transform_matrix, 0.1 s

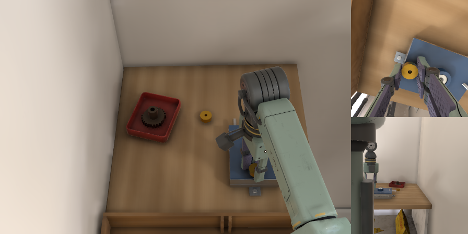R 600 -91 60, 0 0 -100, 33 -94 0, 25. Camera 691 514 992, 7 -62 -78, -100 -3 -6
matrix: 0.944 0.329 0.004 0.600 0.329 -0.944 -0.001 -0.091 0.003 0.002 -1.000 0.060; gripper: 0.025

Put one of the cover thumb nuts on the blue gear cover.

matrix: 0.981 -0.196 0.003 0.600 -0.196 -0.981 -0.003 -0.091 0.003 0.002 -1.000 0.058; gripper: 0.001
